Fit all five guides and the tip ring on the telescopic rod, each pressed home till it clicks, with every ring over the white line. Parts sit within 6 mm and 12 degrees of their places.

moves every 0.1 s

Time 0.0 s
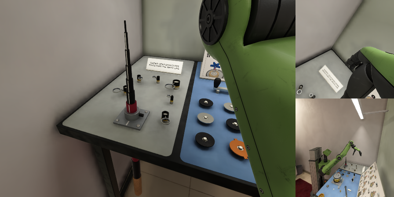C534 R514497359500600500501500600096t515488623i521606624m504606625r487607622e529505288 E500533

R500504496
R500503495
R500500495e501498503
R500496495e501494503
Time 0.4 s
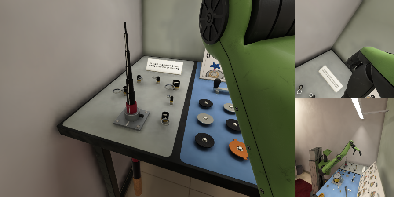C534 R514497359500600500501500600096t515488623i521606624m504606625r487607622e529505288 E500533

R500491496e501489503
R500487496e501485502
R500483496e501480501
R500480496e501475497
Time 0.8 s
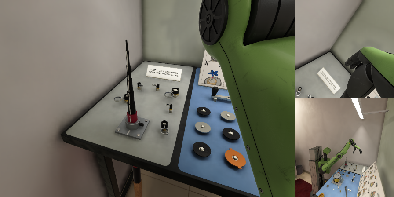C534 R514497359500600499501501600096t515488623i521606624m504606625r487607622e529506288 E500533

R500476495e501470493
R500476495e501471494
R500478495e501475498
R500479496e501477500
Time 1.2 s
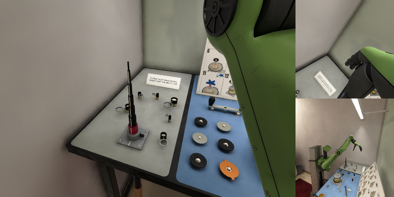C534 R514496359500600500501500600096t515488623i521606624m504606625r487607622e529503285 E501533

R500480496e501479502
R500481495e501480503
R500480496e501478501
R500480496e501478500
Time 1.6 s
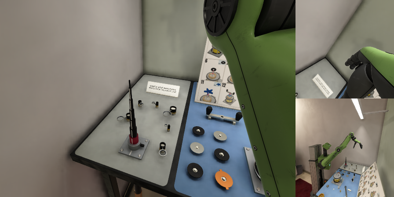C534 R514496359500600501501499600096t515488623i521606624m504606625r487607622e529503285 E500533

R500480495e501478501
R500480495e501479502
R500480495e501479502
R500480495e501479502
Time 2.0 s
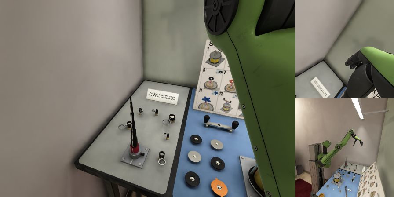C534 R514496358500600501501499600096t515488623i521606624m504606625r487607622e529503284 E500533

R500481495e501479502
R500482496e501480502
R500482495e501480503
R500481495e501479502
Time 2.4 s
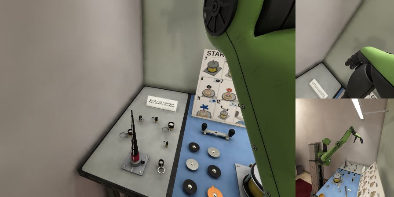C534 R514496358500600500501500600096t515488623i521606624m504606625r487607622e529503284 E500533

R501481495e501480503
R501482495e501480503
R500481495e501479502
R500481495e501478501
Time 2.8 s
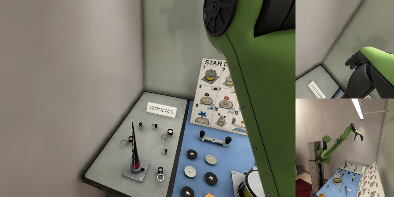C534 R514496359500600501501499600096t515488623i521606624m504606625r487607622e529503284 E500533

R500480494e501479501
R500481494e501479502
R500483494e501482505
R500487495e501489511
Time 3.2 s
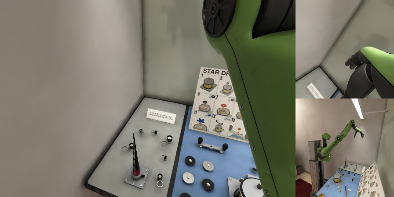C534 R514496358500600500501500600096t515488623i521606624m504606625r487607622e529503285 E500533

R500492495e501493511
R501497495e501495505
R501501493e501498501
Re501500501
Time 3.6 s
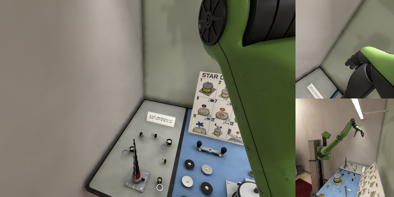C534 R514497359500600500501500600096t515488623i521606624m504606625r487607622e529505287 E501533

hold
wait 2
E495510
E484533
E472559
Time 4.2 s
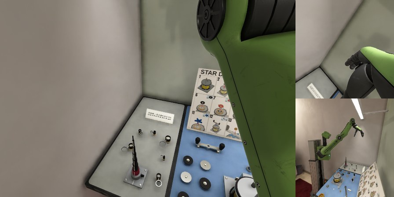C536 R511496359500600499499501600096t515488623i521606624m504606625r487607622e528504288 E499535

E465573
E470564
hold
hold
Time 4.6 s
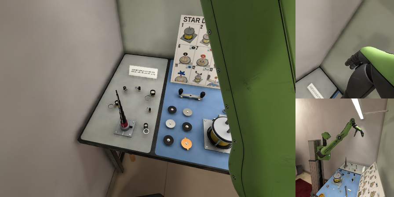C551 R494490361500600499486501599096t515488623i521606624m504606625r487607622e520497293 E492550

hold
hold
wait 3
Rm500499500
Ri498500500m500488501r500494501
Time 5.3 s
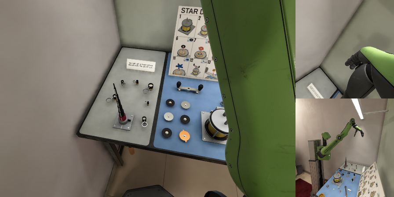C553 R493489361500600500485500599096t515488623i521606624m504605625r487607622e519497293 E492552

Ri496500500m500457488r500467498
Ri495500500m502442464r502439474
Rm502457455r502445453
Ri498500500m502481466r505471451
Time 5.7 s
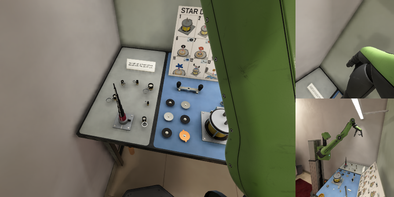C553 R493489361500600499485500599072t515488623i516604624m506546586r490542586e519497293 E492552

Rr502493473
Rm500498493
Rm500500495r500500495
R503503495501501501500t500507501i500493501
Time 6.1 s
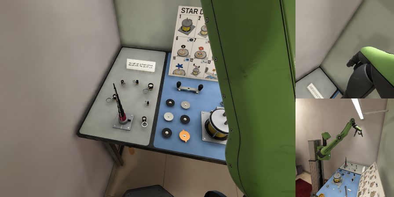C553 R493489362500600500486500599072t515488623i515605624m506544575r490540568e519497293 E492552

R506499498503502503500t500512501i500489501
R510492501506504505500t500513501i500487501
R515485506509506508500t500513500i500487500
R519478507512507510500t500512500i500488500
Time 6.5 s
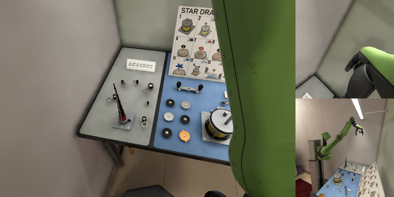C553 R497483365491599510493490599046t515504624i516588625m506544574r490540566e522496293 E492552

R522475508513508511500r500500499
R524473508513509512500t500503500i500498500r499500500
R525472507513509512500t500507500i500492500
R526470505513508512500t501518498i501481498m500500497r500500498
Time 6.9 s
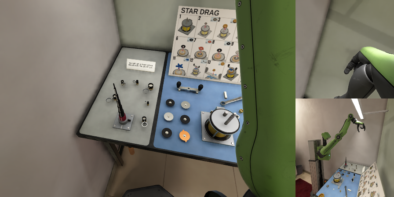C553 R507469371477593529508472596033t515513624i516579625m506544574r490540566e528494294 E492552

R527470503513508512500t500502500i500497500m500499500r501500500
R528470501513507512500t499495500i499508500m500500501
R529470501513507512500t499490501i499512501r500500501
R530470499514507512500
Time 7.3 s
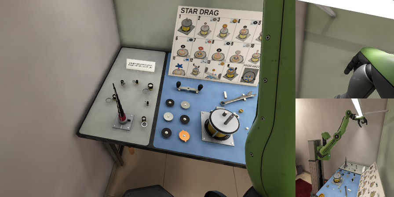C553 R518454375466580548524458587036t515512624i515582625m506544574r490540566e534491292 E492552

R530470496514507512500
R530470496514507512500
R529469495513507512500
R528469493514506512500
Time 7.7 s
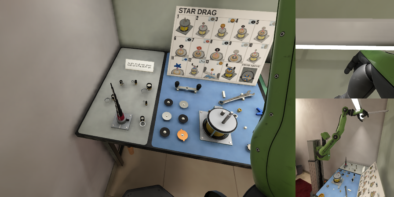C553 R531441375458562566541448575037t515511625i515582625m506544574r490540566e538492295 E492552

R527468491514506511500
R528461486516507511500
R531452473516507511500
R538444459516506511500
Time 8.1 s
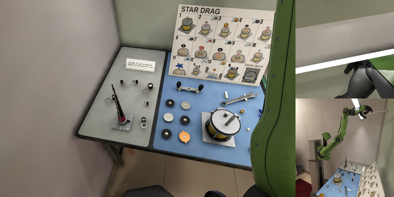C553 R543433378455541579557445561037t515511625i515582625m506544574r490540566e547497295 E492552

R550437443517506510500
R509494476501500500500t500501500i500499500
R497500472496498496500
hold
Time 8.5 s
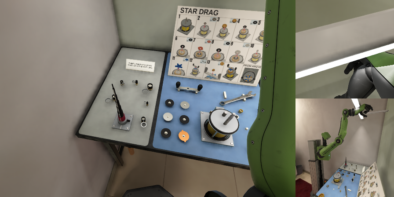C553 R544433380454533583561444556036t515512625i515582625m506544574r490540566e546502302 E492552

hold
hold
R500494485
E500498
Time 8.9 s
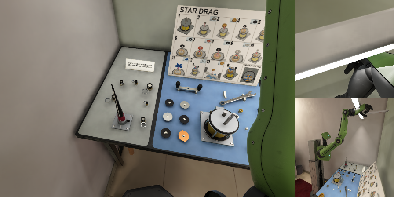C553 R544432380454532583561444556036t515512625i515582625m506544574r490540566e545501301 E492552

E500482
E502455
E504421
E506390
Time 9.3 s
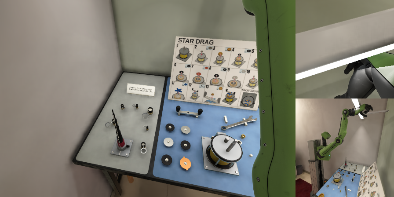C541 R545437378454532583562444556036t515512625i515582625m506544574r490540566e545506299 E492540

E507366
E508353
E508352
R500494486 E507364
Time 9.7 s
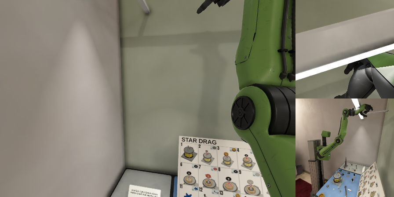C506 R550453376457533584563445554036t515512625i515582625m506544574r490540566e547522298 E494505

E506387
E504419
hold
hold
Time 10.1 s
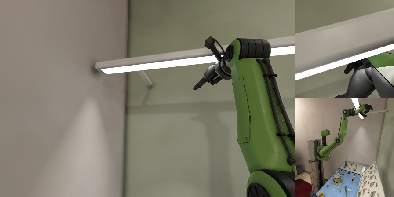C487 R552461379458533585564444553036t515512625i515582625m506544574r490540566e549529301 E495486

hold
hold
hold
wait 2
R502502485497501498500
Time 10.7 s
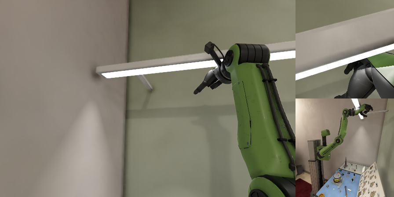C486 R552461379459533585564444553036t515512625i515582625m506544574r490540566e549530301 E495485

R505511484498503498500
R509524485499504499500
R511536491502505501500
R512542498506506503500
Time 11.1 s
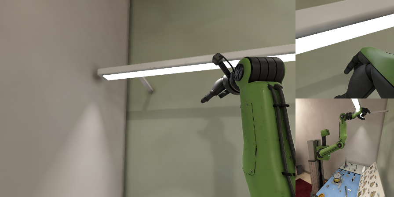C486 R558471376463528589568443546036t515512625i515582625m506544574r490540566e551542311 E495485

R511539499511506503500
R509530496514506503500
R507520495516506503500
R506512497517505502500
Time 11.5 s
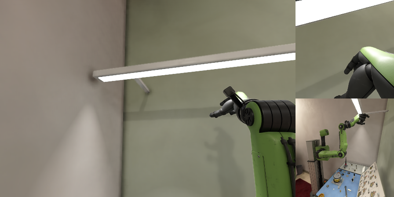C485 R565482375470506595574439527036t515512625i515582625m506544574r490540566e553566320 E495485

R505507498517505501500
R504503497518505500500
R505499494518505499500
R510498491518505498500
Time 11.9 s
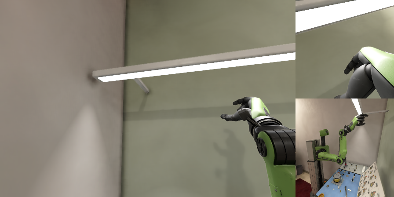C485 R573483372475485596575434509036t515512625i515582625m506544574r490540566e563581319 E495485

R514498488518504497500
R514500486518504495500
R513500484518503493500
R512502483517502491500
